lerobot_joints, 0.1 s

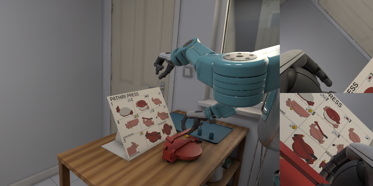R joints 50 0 -95 88 -6 -94 101, 433 60 103, 32 -1 -95, 94 -15 31, 10, tips 15 34 124, 21 59 125, 4 60 126. L joints 61 61 -57 124 32 -45 51, 532 192 380, 53 -22 -82, -75 32 -57, 5, tips 15 -33 124, 16 -62 126, 6 -44 74. Torso joints 458. Base. Camera 125 905 466, 57 -80 -21, -81 -59 4
{"right_j1.pos": 50.5, "right_j2.pos": 0.3, "right_j3.pos": -94.5, "right_j4.pos": 88.3, "right_j5.pos": -6.3, "right_j6.pos": -94.3, "right_j7.pos": 101.2, "right_grip.pos": 11, "right_thumb_x.pos": 14.7, "right_thumb_y.pos": 34.3, "right_thumb_z.pos": 124.2, "right_index_x.pos": 20.8, "right_index_y.pos": 59.5, "right_index_z.pos": 125.1, "right_middle_x.pos": 3.6, "right_middle_y.pos": 59.5, "right_middle_z.pos": 125.6, "left_j1.pos": 60.9, "left_j2.pos": 61.5, "left_j3.pos": -56.8, "left_j4.pos": 123.6, "left_j5.pos": 31.7, "left_j6.pos": -45.2, "left_j7.pos": 50.6, "left_grip.pos": 5, "left_thumb_x.pos": 14.8, "left_thumb_y.pos": -33.2, "left_thumb_z.pos": 124.3, "left_index_x.pos": 15.9, "left_index_y.pos": -62.2, "left_index_z.pos": 125.9, "left_middle_x.pos": 6.4, "left_middle_y.pos": -43.5, "left_middle_z.pos": 74.0, "t1.pos": 458.4, "forward.pos": 0.0, "left.pos": 0.0, "turn_left.pos": 0.0}

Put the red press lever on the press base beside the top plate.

{"right_j1.pos": 49.4, "right_j2.pos": -1.5, "right_j3.pos": -95.0, "right_j4.pos": 85.9, "right_j5.pos": -7.9, "right_j6.pos": -91.9, "right_j7.pos": 101.0, "right_grip.pos": 0, "right_thumb_x.pos": 16.3, "right_thumb_y.pos": 58.3, "right_thumb_z.pos": 114.4, "right_index_x.pos": 20.1, "right_index_y.pos": 44.7, "right_index_z.pos": 119.2, "right_middle_x.pos": 4.3, "right_middle_y.pos": 49.9, "right_middle_z.pos": 121.5, "left_j1.pos": 60.7, "left_j2.pos": 61.4, "left_j3.pos": -56.8, "left_j4.pos": 123.6, "left_j5.pos": 31.4, "left_j6.pos": -45.3, "left_j7.pos": 50.9, "left_grip.pos": 5, "left_thumb_x.pos": 14.6, "left_thumb_y.pos": -32.5, "left_thumb_z.pos": 124.3, "left_index_x.pos": 15.8, "left_index_y.pos": -62.1, "left_index_z.pos": 125.9, "left_middle_x.pos": 6.4, "left_middle_y.pos": -43.6, "left_middle_z.pos": 73.8, "t1.pos": 459.3, "forward.pos": -0.1, "left.pos": -0.2, "turn_left.pos": 0.0}
